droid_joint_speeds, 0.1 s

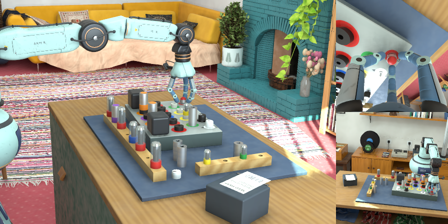R joints -1 73 20 -1 80 7, 720 10 83, 4 -1 -100, 99 -10 4, 34, tips 0 -25 146, 22 13 146, -21 12 146. Torso joints 311. Base. Camera -61 -1744 646, 36 88 -31, 93 -37 1

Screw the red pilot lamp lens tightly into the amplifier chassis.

[0.01, 0.39, -0.80, 0.03, 0.45, -2.01, 0.76, 0.000, 0.000, 0.000, 0.000, 0.000, 0.000, 0.000, 0.000, 0.000, 0.000, 0.000, 0.000, 0.00]
